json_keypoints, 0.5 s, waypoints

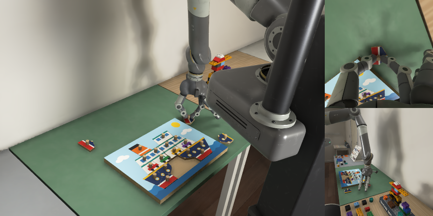R 542 -73 35, 0 0 -100, -34 -94 0, 7, tips 0 -18 176, 30 120 161, 0 13 178, -30 120 161. Base. Camera -436 630 782, 74 -43 -52, -45 -89 9
{"arm": {"points": [541.8, -73.2, 155.3, 546.5, -60.1, 35.4, 537.3, -85.9, 35.3], "thumb": [0.0, -17.9, 175.6], "index": [30.3, 119.8, 161.1], "middle": [0.0, 12.8, 177.8], "ring": [-30.3, 119.8, 161.3]}, "base": [0.0, 0.0, 0.000]}

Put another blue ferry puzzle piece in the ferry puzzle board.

{"arm": {"points": [512.1, -50.5, 192.1, 513.5, -40.3, 72.2, 511.4, -60.2, 72.1], "thumb": [0.0, -8.6, 172.4], "index": [30.3, 104.9, 171.3], "middle": [0.0, -2.2, 171.8], "ring": [-30.3, 105.6, 171.9]}, "base": [-0.1, 0.0, 0.000]}
